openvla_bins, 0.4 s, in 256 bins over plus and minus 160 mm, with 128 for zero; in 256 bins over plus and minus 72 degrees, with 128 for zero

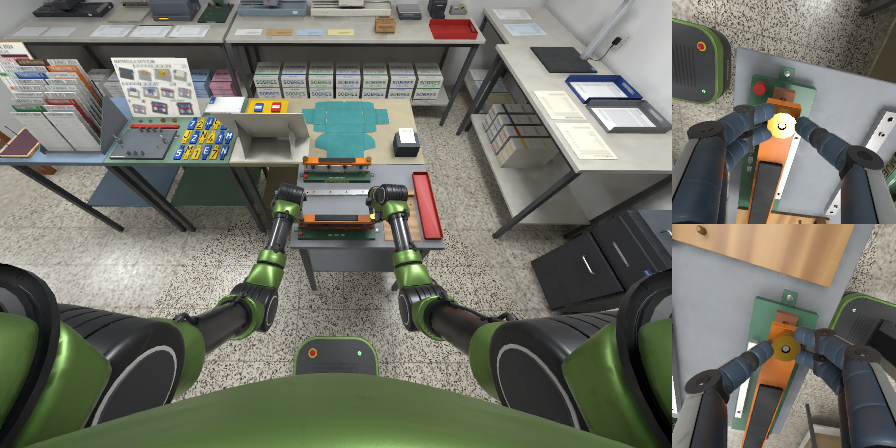R 154 -34 988, 0 50 86, 35 81 -47, 18, tips 0 -18 145, 12 18 147, -12 16 147. L -150 -36 989, 0 50 87, -11 -86 50, 18, tips 0 18 145, 12 -16 146, -12 -18 146. Base. Camera 961, 0 -50 -87

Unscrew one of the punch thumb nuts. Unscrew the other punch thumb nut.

127 129 128 128 99 78 6 128 128 128 128 128 128 128 128 128 127 129 128 128 99 78 7 128 128 128 128 128 128 128 128 128 128 128 128
